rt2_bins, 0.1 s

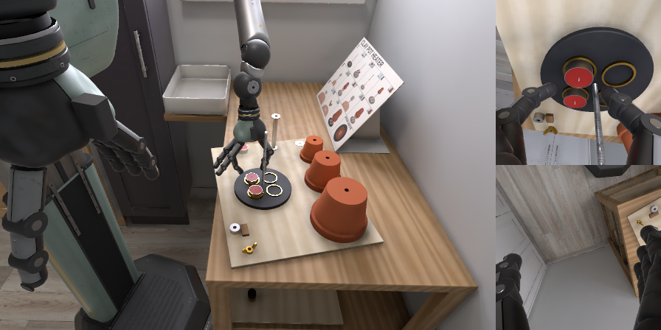R 375 -279 409, 0 0 -100, 0 100 0, 126, tips 0 -75 145, 23 74 147, 0 74 147, -23 74 147. L 403 214 72, 14 -26 -96, 86 51 -1, 49, tips 0 34 145, 23 -102 130, 0 -33 147, -23 -99 133. Base. Camera 587 -430 642, -22 73 -64, 95 30 1

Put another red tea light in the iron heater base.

0 128 128 128 128 128 128 0 128 128 128 128 128 128 128 128 128 128 128 128 125 134 133 129 128 117 153 128 128 128 128 128 128 128 128 128 128 127 127 128 128 128
